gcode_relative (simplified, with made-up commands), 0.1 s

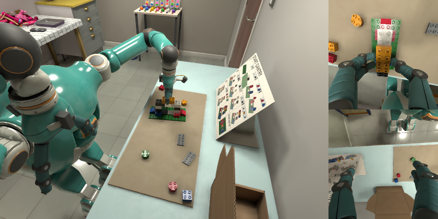R 311 -231 1117, 0 0 -100, 0 100 0, 126, tips 0 -75 146, 12 74 147, -12 74 147. L 419 270 913, -1 4 -100, 15 -99 -4, 32, tips 0 24 145, 12 -25 146, -12 -24 146. Base. Camera 562 -395 1454, -17 72 -67, 97 25 2

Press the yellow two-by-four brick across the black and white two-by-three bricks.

T2 G91 G1 X3.8 Y-9.9 Z9.2 A0.0 B0.0 C-2.0 S43.4
T2 M100 (middle) 0.0 1.2 -0.1
